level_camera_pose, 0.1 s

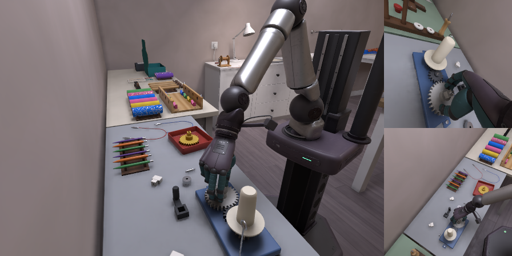R 73 388 433, 0 100 -1, -46 0 -89, 42, tips 15 18 124, 24 76 125, 6 76 125, -10 42 59, -22 41 53. Camera 435, -1 43 90, 100 1 0
R518597358500600499454500411042t500500500i500500500m500500500r500500500l500500500

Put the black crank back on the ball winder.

R518597358500600499454500411044t500499500i500501500m500501500r500499504l501500503
